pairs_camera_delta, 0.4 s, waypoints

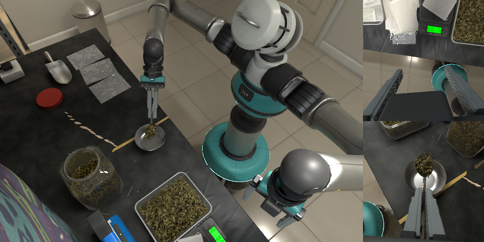R -105 -23 898, -5 96 26, -100 -6 2, 6. L 190 205 581, 0 55 83, -76 -55 36, 80. Camera 822, 0 -55 -83

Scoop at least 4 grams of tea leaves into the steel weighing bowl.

R: position x=-4 y=-5 z=+8 rotation rx=-1.8 ry=+0.0 rz=-0.6 grip=-6 | L: position x=+1 y=-1 z=-1 rotation rx=+0.0 ry=+0.3 rz=+0.1
